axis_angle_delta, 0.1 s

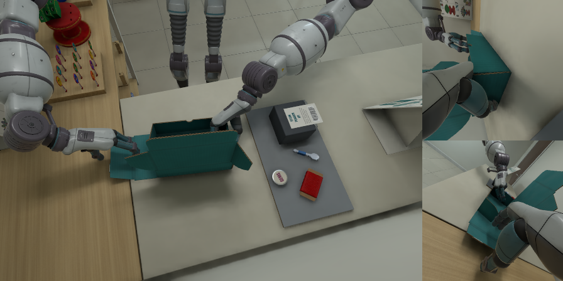R 759 -208 866, 6 18 -98, -17 97 17, 96, tips 21 1 154, 30 117 155, 6 118 154. L 716 153 846, 74 17 -65, -18 98 5, 3, tips 20 -47 152, 28 -71 153, 5 -70 153. Base. Camera 1036 75 1633, -40 2 -92, -4 100 4

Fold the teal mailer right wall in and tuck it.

right position: 0.0 0.1 -0.1; rotation: 1.00 0.07 0.01 1.0; gripper: 8.9; thumb: 0.0 0.2 -0.1; index: 0.0 -0.4 0.0; middle: 0.0 -0.5 0.0
left position: 0.1 0.0 -0.9; rotation: 0.48 -0.87 0.00 2.5; gripper: 0.0; thumb: 0.5 -2.7 -1.1; index: 0.0 1.7 -0.7; middle: 0.1 0.9 -0.4
base: 0.0 0.0 0.0
